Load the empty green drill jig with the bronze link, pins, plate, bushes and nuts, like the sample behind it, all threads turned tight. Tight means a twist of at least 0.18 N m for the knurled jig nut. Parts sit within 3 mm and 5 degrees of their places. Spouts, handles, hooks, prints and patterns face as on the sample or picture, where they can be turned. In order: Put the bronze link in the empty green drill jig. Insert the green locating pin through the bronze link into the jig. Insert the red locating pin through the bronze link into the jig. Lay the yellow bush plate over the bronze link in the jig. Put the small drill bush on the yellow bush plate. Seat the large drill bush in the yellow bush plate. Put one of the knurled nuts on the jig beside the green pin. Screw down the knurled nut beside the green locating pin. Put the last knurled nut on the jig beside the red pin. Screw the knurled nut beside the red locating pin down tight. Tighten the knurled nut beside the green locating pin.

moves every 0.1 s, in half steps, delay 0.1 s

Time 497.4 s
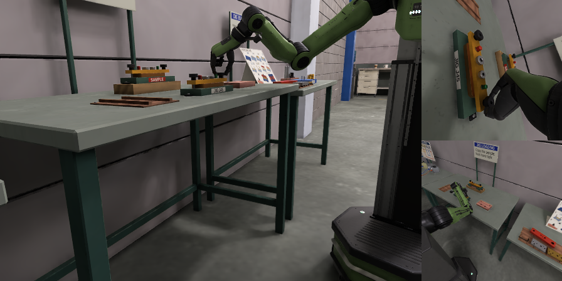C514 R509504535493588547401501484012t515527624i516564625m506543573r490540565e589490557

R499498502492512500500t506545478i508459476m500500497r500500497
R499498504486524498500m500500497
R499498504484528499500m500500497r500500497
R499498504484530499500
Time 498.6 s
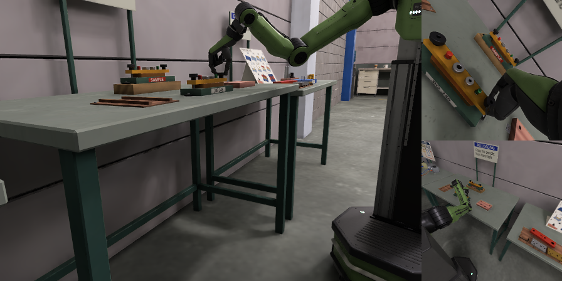C514 R509504535508598518406501535012t512528624i516564625m507544563r490542557e585486554

hold
hold
R500498500495512503500
R500498500488524505500
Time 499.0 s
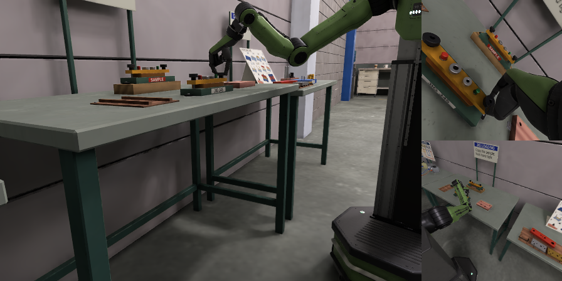C514 R509503536508598517407501537011t514528624i515564625m507545563r490542556e585486555

R499498502485530508500
R499498502487528509500
R500498500492516506500t512543477i508460477r500501499
R501498498498506501500
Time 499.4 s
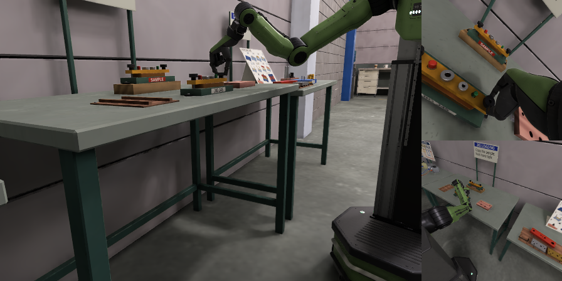C514 R509503536505600506417500556010t510529623i516564625m507545563r490542556e585485555

hold
hold
R501498498494512505500t514543477
R502498501489524509500
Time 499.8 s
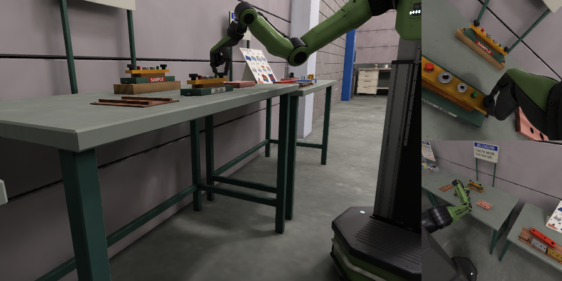C514 R509503536505600506417501557010t510529623i516564625m507545563r490543556e585485555

R502498501486530511500
R502498499486528511500t516543477
R501498498491518508500
hold
